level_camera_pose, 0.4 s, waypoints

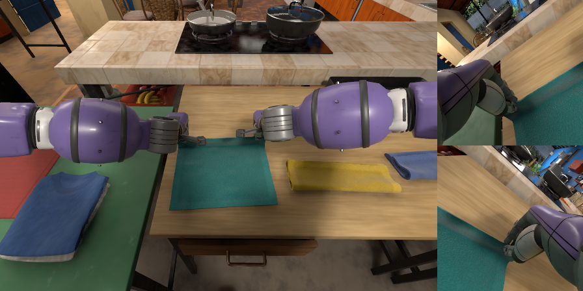R 128 452 436, 6 99 15, 3 -15 99, 0, tips 16 42 122, 21 58 125, 4 56 125, -12 53 121. L -110 452 434, -1 97 25, 4 25 -97, 0, tips 13 -36 125, 20 -50 125, 5 -50 126, -13 -47 122. Base. Head 0 49. Camera 1305, 0 75 66, 100 0 0
R532613359506599515503485599000t500500500i500500500m500500500r500500500 L473613358499597525504525403000t500500500i500500500m500500500r500500500 B500500500 E500500

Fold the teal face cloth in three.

R532612357507598519505481598000t501514494i499489496m500496498 L473612356499595530504530405000t505476490i500515494m500508496r500499500
